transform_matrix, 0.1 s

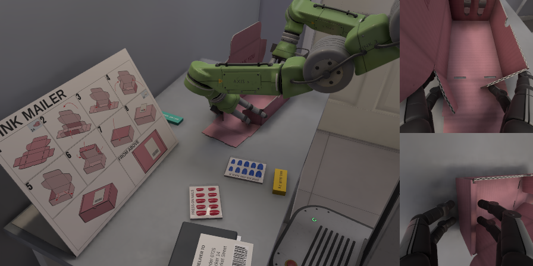R 407 -126 36, 5 40 -91, 5 91 41, 42, tips 19 -29 147, 18 29 147, -18 29 147, -18 -29 147. L 441 91 28, -6 -67 -74, -100 9 1, 126, tips 19 97 134, 18 -54 147, -18 -46 148, -18 53 145. Base. Camera 33 893 612, 45 -66 -60, -83 -56 0
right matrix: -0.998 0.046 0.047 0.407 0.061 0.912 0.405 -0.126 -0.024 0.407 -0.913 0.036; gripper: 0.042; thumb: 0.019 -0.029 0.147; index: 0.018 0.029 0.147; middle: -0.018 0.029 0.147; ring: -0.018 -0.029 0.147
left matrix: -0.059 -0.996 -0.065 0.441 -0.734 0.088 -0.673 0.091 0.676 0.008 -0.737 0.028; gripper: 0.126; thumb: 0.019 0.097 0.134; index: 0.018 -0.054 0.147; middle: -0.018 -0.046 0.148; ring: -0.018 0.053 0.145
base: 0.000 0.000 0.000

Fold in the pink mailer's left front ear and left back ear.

right matrix: -0.998 0.048 0.042 0.408 0.060 0.922 0.383 -0.127 -0.021 0.384 -0.923 0.035; gripper: 0.038; thumb: 0.019 -0.026 0.147; index: 0.018 0.026 0.147; middle: -0.018 0.026 0.147; ring: -0.018 -0.026 0.147
left matrix: -0.067 -0.996 -0.065 0.434 -0.728 0.094 -0.679 0.087 0.682 0.002 -0.731 0.014; gripper: 0.120; thumb: 0.019 0.098 0.134; index: 0.018 -0.046 0.148; middle: -0.017 -0.045 0.149; ring: -0.018 0.046 0.147
